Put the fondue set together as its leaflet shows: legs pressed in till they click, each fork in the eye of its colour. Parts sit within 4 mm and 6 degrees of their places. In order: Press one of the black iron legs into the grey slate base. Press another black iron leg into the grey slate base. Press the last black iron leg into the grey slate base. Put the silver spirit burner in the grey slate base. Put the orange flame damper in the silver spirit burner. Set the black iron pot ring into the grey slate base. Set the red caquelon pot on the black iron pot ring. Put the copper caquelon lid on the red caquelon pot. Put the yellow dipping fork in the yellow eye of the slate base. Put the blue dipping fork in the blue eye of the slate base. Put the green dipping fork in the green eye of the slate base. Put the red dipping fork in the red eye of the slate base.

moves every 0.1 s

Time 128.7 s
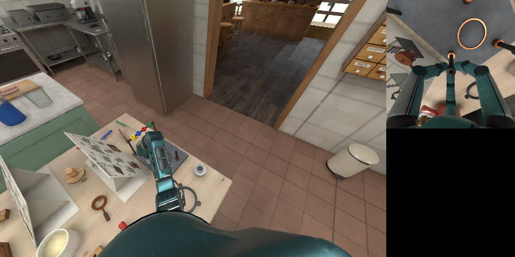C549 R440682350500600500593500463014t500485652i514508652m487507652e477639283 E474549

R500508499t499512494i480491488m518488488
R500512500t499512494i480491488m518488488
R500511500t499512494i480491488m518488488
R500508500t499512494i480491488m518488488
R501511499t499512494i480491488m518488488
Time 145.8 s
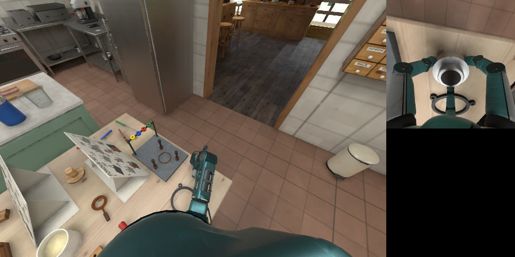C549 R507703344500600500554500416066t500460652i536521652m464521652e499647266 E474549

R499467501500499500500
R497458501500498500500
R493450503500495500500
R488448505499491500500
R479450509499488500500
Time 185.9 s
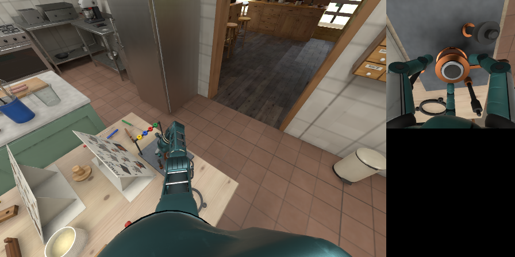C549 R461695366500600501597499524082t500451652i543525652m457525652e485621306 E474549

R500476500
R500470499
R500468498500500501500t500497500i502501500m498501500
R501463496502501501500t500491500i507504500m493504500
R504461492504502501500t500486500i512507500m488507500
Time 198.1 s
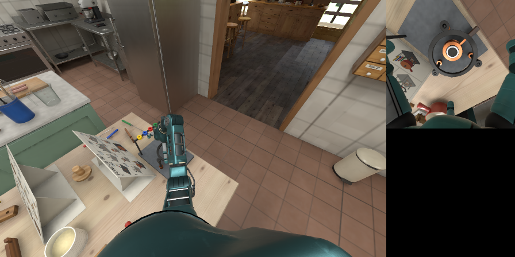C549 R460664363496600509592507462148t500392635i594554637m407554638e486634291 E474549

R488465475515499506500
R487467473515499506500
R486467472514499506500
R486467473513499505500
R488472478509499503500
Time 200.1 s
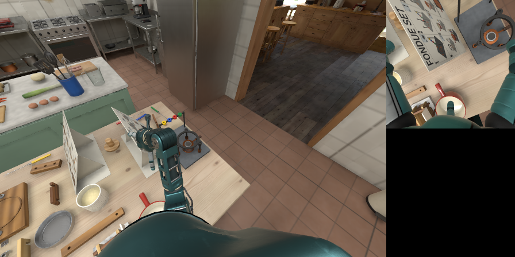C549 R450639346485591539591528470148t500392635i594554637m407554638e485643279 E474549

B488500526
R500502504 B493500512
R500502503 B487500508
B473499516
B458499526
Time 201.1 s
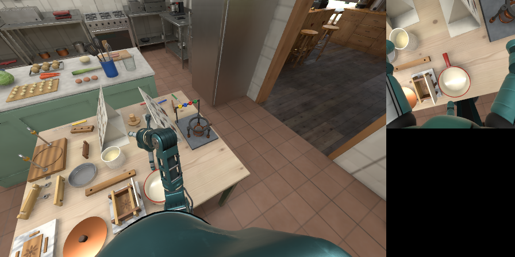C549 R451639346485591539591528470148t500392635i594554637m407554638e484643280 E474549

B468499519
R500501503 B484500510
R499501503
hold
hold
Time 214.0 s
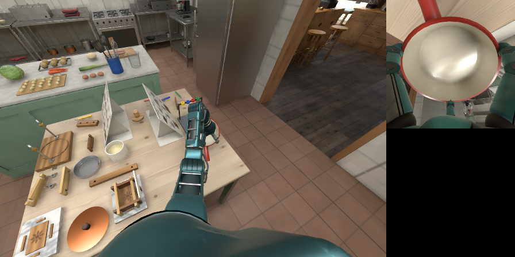C549 R516662383499590543423472558148t500407646i583548645m419547645e498622304 E474549

R515492484487488495500t499524508i465481511m537476510
R516491483486488495500t499524507i465481510m537476510
R518489483486488496500t499524507i465481510m537476510
R519487484486489497500t499524507i466482510m537476510
R523486484485489497500t499524507i466482510m537476510
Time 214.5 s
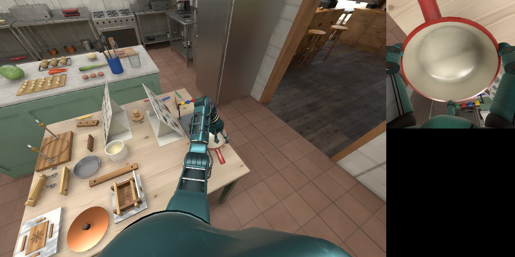C549 R525659374498598518411490544148t500407646i583548644m418547645e501618308 E474549

R527483486485489497500t499524508i465482511m537476511
R531482491487491497500t499524508i465482511m538476511
R530483499491494498500t499524507i465482510m538476510
R523487502t499524507i466482510m538476510
R511492502499499500500t499524507i466482510m538476510
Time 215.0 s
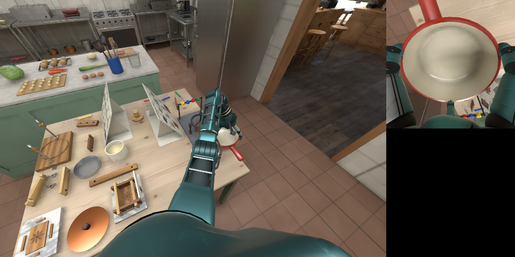C549 R539653372499600501406499534148t500407646i583548644m418547645e508608313 E474549

R502496499499500500500t499524507i466482510m538476510
Rt499524507i466482510m538476510
Rt499524507i466482510m538476510
R499496499500500499500t499524507i466482510m538476510 B503500500
Rt499524507i466482510m538476510 B512500500
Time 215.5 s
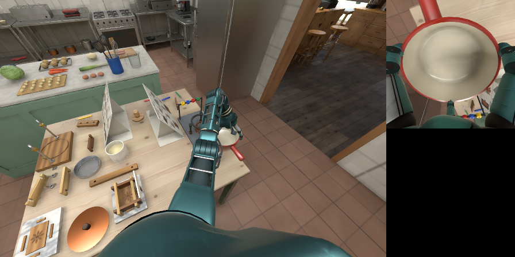C549 R539652372500600501406499534148t500407646i583548644m418547645e509607314 E474549

Rt499524507i466482510m538476510 B525500500
Rt499524507i466482510m538476510 B539500499
Rt499524508i466482511m538476511 B550500498
Rt499524508i466482511m538476511 B558500498
Rt499524507i466482510m538476510 B563500498
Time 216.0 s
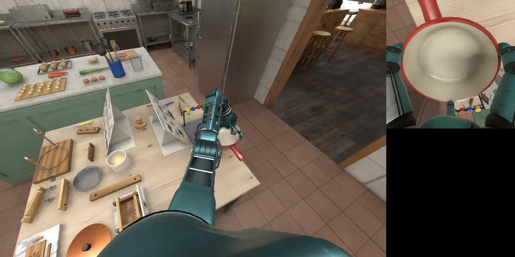C549 R539653372500600501406500533148t500407646i583548645m418547645e510607310 E474549

R499496499499500499500t499524507i466482510m538476510 B565500499
R500495498t499524507i466483510m538476510 B564500499
R500496498t499524507i466483510m538476510 B559500500
Rt499524507i466483510m538476510 B551500500
Rt499524507i466483510m538476510 B541500500
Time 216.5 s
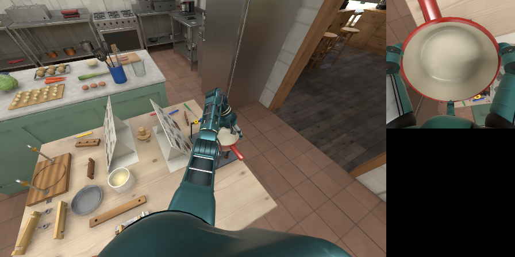C549 R540653371500600500406500533148t500407646i583548644m418547645e510606311 E474549

Rt499524507i466483510m538476510 B529500500
Rt499524507i466483510m538476510 B515500500
Rt499524507i466483510m538476510
Rt499524507i466483510m538476510
Rt499524507i466483510m539476510
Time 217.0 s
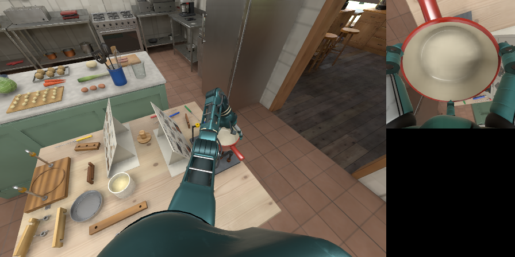C549 R539653372500600500406500534148t500407646i583548644m418547645e508607314 E474549

Rt499524507i466483510m539476510
Rt499524507i465483510m539476510
Rt499524507i465483510m539476510
Rt499524507i466483510m539476510
Rt499524507i466483510m539476510
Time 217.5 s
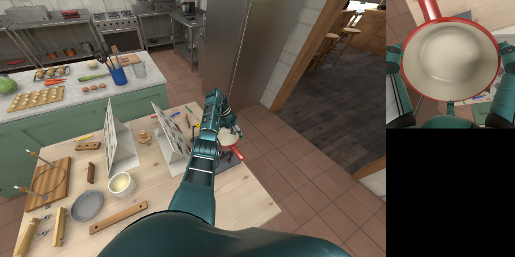C549 R539653372500600500406500533148t500407646i583548644m418547645e508607314 E474549

Rt499524507i465484510m539476510
Rt499524507i465484510m539476510
R499498500t499524507i465484510m539476510
R498504500t499524507i465484510m539476510
R498510500t499524507i465484510m539476510
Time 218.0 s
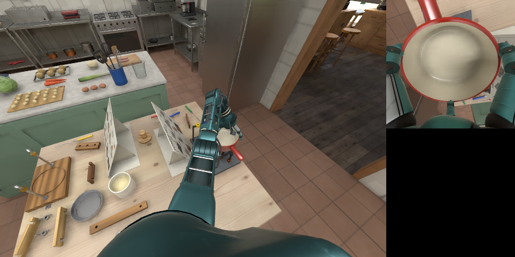C549 R539655372500600500406500533148t500407646i583548644m418547645e508607314 E474549

R499512499t499524507i466484510m539476510
R500510499500499500500t499524507i465484510m539476510
R500506499t499524507i465484510m539476510
R500503499t499524507i465484510m539476510
Rt498524507i465484510m539476510
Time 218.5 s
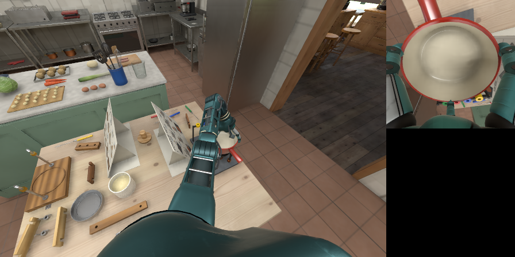C549 R539660372500600500405500533148t500407646i583548644m418547645e508608313 E474549

Rt498524507i465484510m539476510
Rt498524507i465484510m539476510
Rt498524507i465484510m539476510
Rt498524507i465484510m539476510
Rt498524507i465484510m539476510
R499497498499500500500t498524507i465485510m539476510
R499499498t498524507i465485510m539476510
R499501498499500501500t498524507i465485510m539476510
R500507498t498524507i465485510m539476510
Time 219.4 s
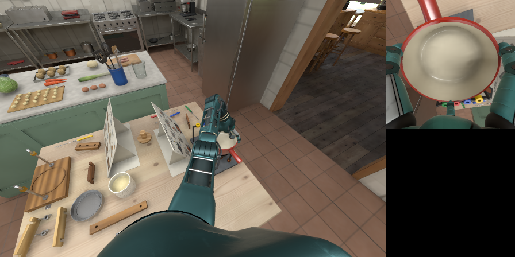C549 R539661372499600499405499533148t500407646i583548644m418547645e508608313 E474549

R500511498t498524507i465485510m539476510
R500510499t498524507i466485510m539476510
R499506499t498524507i466485510m539476510
R499503499t498524507i466485510
R499502499t498524507i466485510
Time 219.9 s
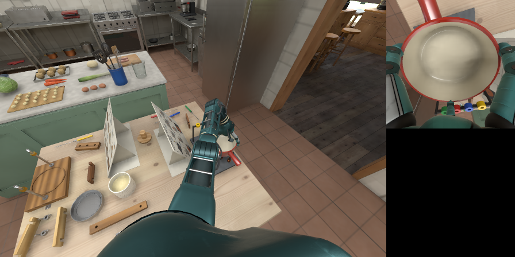C549 R539667371499600499406499533148t500407646i583548644m418547645e508608313 E474549

R500500499t498524507i466485510
Rt498524507i466485510
Rt498524507i466485510
Rt498524507i466485510
R500501499t499517506i476490509m528484510
Rt500505502i493497503m508495504
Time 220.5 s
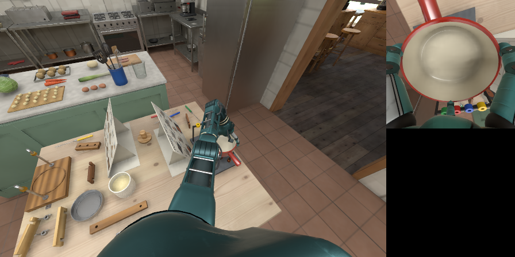C549 R539668372499600500406499533148t500407646i583548644m418547645e509608313 E474549

Rt500499500i501500500m499500500
Rt500499499i501500499m499500499
Rt500499499i501501499m500500499
Rt500498498i501501499m499500499
Rt500492494i506503497m495503497
Rt500491493i508505495m492505495
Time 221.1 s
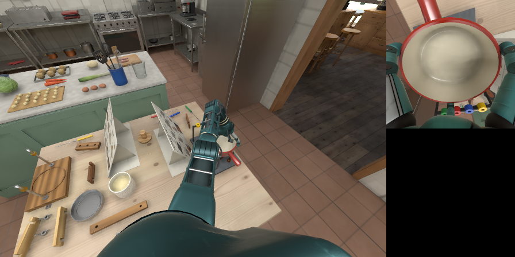C549 R539668372499600499406499533148t500402642i588551642m414550642e509608314 E474549

Rt500493496i505503497
Ri501500500m498501499
Ri499499500
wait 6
R500501501
hold
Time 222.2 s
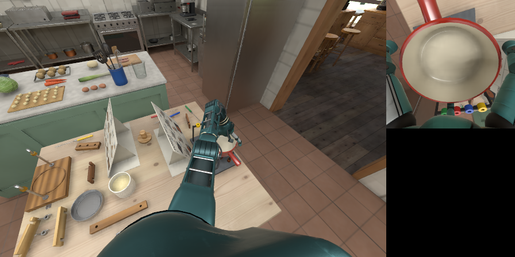C549 R539668372499600499406499533148t500395638i590552640m409553639e509607314 E474549

hold
hold
E510500
E535500
E568500
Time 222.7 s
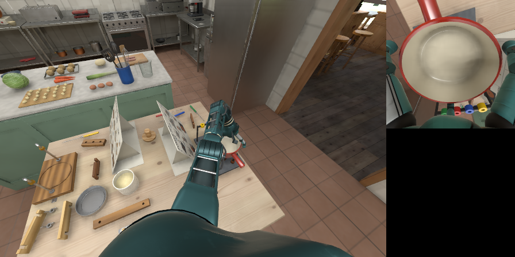C549 R545668370499600499407499537148t500395638i590552640m409553639e512607314 E477549

E597500
E609500
E601500
E573500
hold
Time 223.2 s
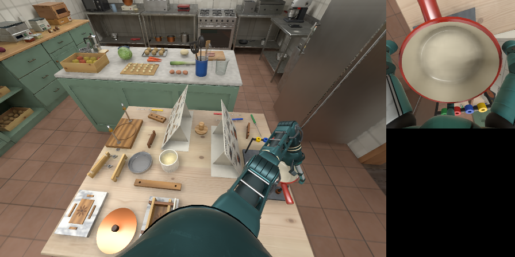C549 R606668331499600500436499577148t500395638i590552640m409553639e550607296 E505549

hold
hold
hold
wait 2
R500497500
R500487500
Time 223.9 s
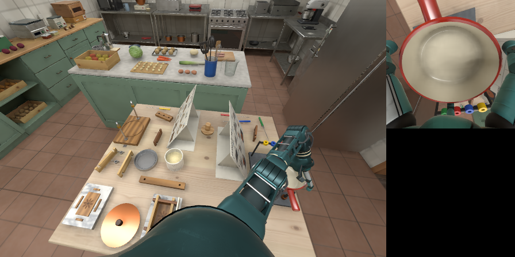C549 R612668324499600500440499580148t500395638i590552640m409553639e554607293 E509549

R499476502t500503502i497498502m502499501
R496473511503500499500t500508507i492496506m507496505
R493475522507500498500t500512509i489494509m510494508
R487480535511499497500t500511508i489494508m509495507
R482483545514499497500t500511507i489494508m510494508
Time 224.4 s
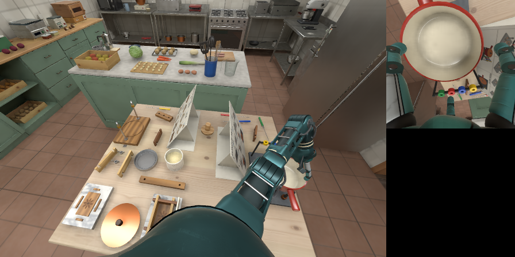C549 R609656333502600509440494580148t500406647i581546648m417548646e552607295 E509549

R478485549515499498500t500509505i489494505m512493506
R476483549515498498500t500508504i489494503m512493505
R474481547516498498500t500507502i490494501m511494502
R473480545516498499500t500506501i490494500m509495501
R471479542515498500500t500506500i490494500m510494500
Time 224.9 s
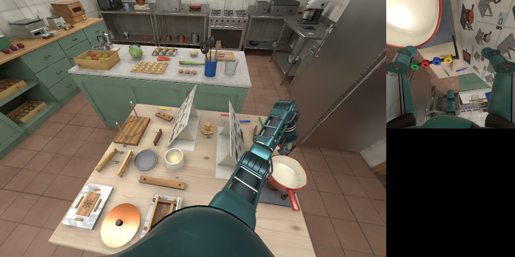C549 R597646359505593536437475574136t500419653i563537653m434538653e545608301 E509549

R469478541515498501500t500507500i490494500m510494500
R466478539515498502500t500510500i490494500m510494500
R465477537515498502500t500510500i490494500m510494500
R463476534514497503500t500509500i490494500m510494500
R462475532514497503500t500508500i490494500m510494500
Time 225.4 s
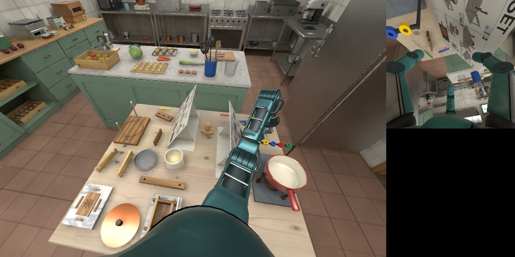C549 R581635378502582557436457563106t500433653i549528653m448530653e537609306 E509549

R460474531514497504500t500509500i490494500m510494500
R459474528514496504500t500509500i490494500m510494500
R458474525513496505500t500510500i489494500m510494500
R457475523513496505500t500510500i489494500m510494500
R454475522512495506500t500510500i495497500m511494500
